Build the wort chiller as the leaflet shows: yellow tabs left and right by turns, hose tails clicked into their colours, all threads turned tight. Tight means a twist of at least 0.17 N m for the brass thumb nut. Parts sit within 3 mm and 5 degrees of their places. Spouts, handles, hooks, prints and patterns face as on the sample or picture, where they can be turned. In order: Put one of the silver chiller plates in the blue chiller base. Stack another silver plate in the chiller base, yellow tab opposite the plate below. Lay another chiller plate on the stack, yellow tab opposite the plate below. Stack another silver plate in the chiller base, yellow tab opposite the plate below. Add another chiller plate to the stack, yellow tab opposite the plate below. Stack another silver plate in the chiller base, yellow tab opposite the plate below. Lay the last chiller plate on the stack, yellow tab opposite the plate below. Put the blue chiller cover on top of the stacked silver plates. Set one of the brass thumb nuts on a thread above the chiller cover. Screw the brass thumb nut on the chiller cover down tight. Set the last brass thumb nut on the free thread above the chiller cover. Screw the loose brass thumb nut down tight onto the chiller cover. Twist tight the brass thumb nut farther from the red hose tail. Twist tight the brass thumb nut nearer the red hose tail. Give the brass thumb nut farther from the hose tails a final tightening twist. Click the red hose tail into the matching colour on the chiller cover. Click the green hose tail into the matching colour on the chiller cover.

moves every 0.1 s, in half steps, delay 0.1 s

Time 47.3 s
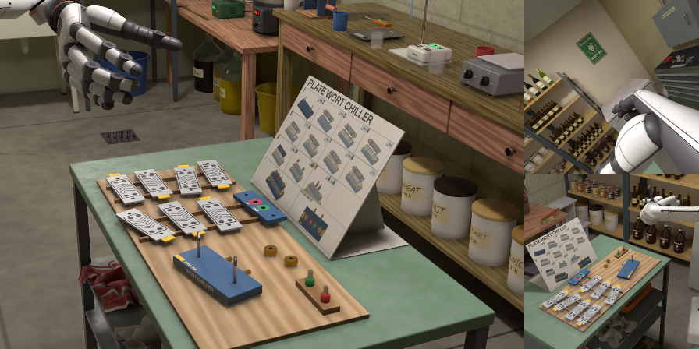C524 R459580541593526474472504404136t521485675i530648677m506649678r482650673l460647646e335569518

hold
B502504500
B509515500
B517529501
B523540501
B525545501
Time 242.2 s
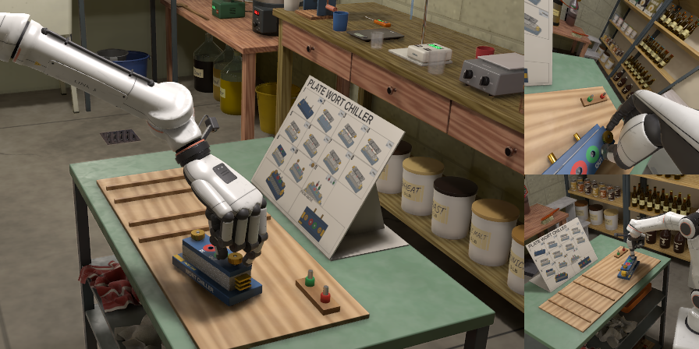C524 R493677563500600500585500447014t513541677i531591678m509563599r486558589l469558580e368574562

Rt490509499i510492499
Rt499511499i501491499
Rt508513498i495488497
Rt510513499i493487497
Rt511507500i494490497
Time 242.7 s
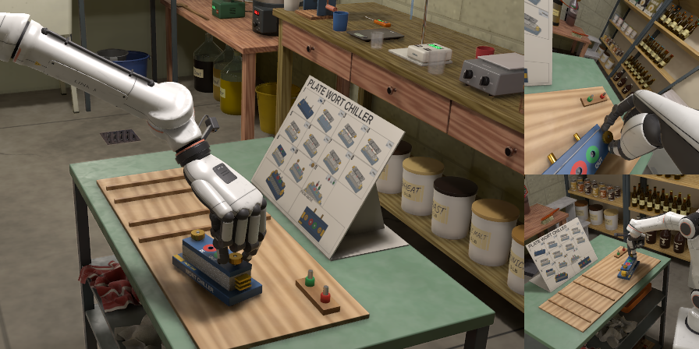C524 R493677563500600500585500447000t505553676i538581678m509563599r486558589l469558580e368574562

Rt512507499
Rt512507498i494491496
Rt513509497i494491495
Rt513509497i493490495
Rt513511496i493489495
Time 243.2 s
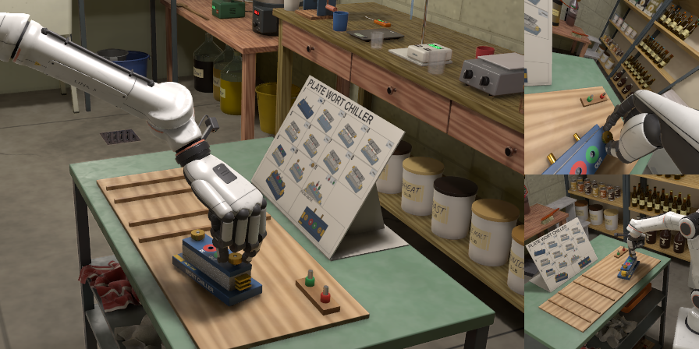C524 R493677563500600500584500447006t512547677i532585678m509563599r486558589l469558580e368574562

Rt512512496i493488496
Rt511513496i495487496
Rt509514496
Rt503499500i498501500
Rt501496500i499504500
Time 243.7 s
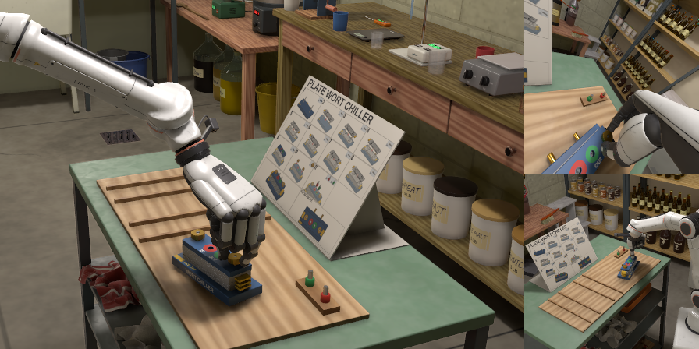C524 R493677563500600500584500447011t521544677i522588678m509563599r486558589l469558580e368574562

Rt499496500i500505500
Rt495498499i506502499
R498500499t487502500i512498500
Rt483507500i516493500
Rt486509500i513492500
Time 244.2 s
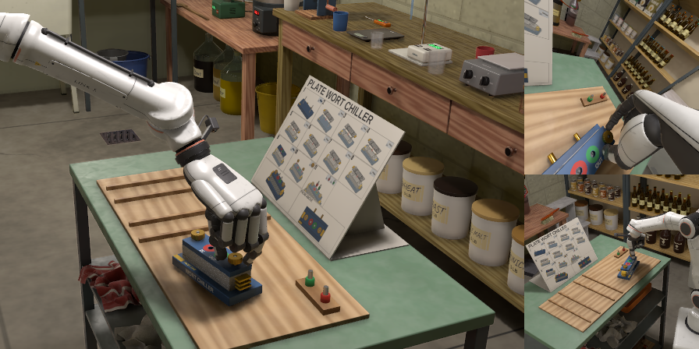C524 R493678563500600500585500447012t509543677i534589678m509563599r486558589l469558580e368574562

Rt495510499i505491499
Rt505512499i497489498
Rt510513499i493487497
Rt512508499i494490497
Rt511507499
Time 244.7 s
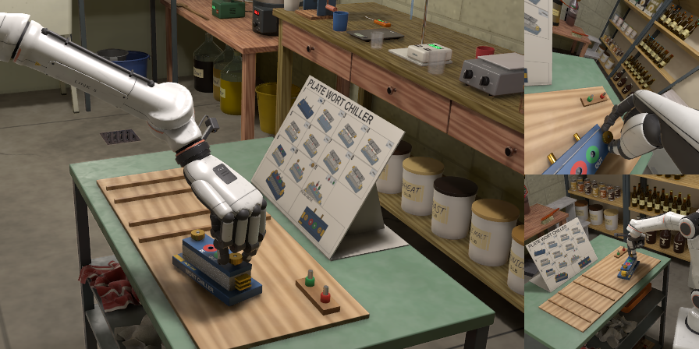C524 R493678563500600500585500447000t506552677i537581678m509563599r486558589l469558580e368574562

Rt512507498i495491496
Rt512508498i494491496
Rt512509497i492491495
Rt513510497i492490496
Rt514511497i493489496
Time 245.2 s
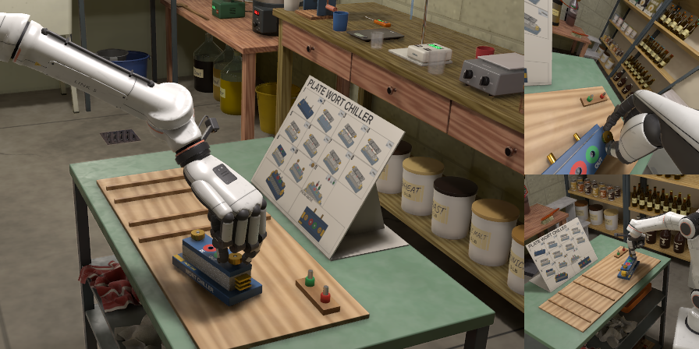C524 R493678563500600500585500447007t512547677i530586678m509563599r486558589l469558580e368574562

Rt513513496i495488496
Rt511514496i496487496
Rt504500499i496501499
Rt502497499i498503499
Rt501496500i500505500
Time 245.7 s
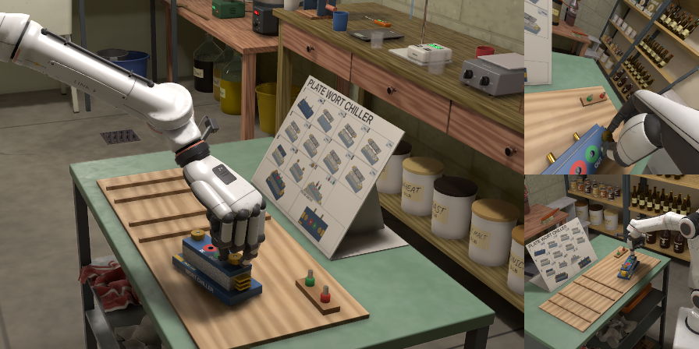C524 R493678563500600500585500447013t521542677i522590678m510563599r486558589l469558580e368574562

Rt497497500i503503500
Rt490500500i510500500
Rt484505500i515495500
Rt484509500i515492500
Rt491510500i508491500
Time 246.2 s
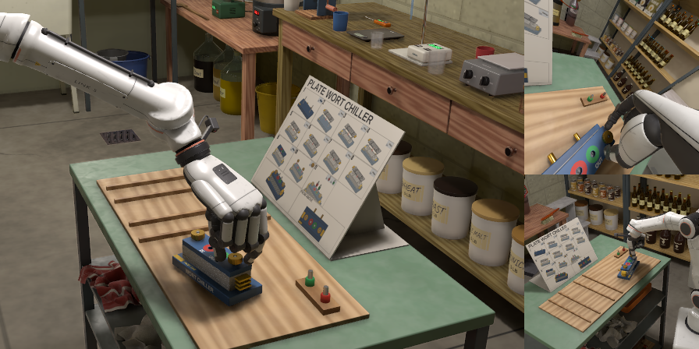C524 R493678563500600500585500447009t505545677i538587678m509563599r486558589l469558580e368574562

Rt501511499i500490498
Rt509513498i494487497
Rt510512498i493487496
Rt511507499i494491497
Rt512507499
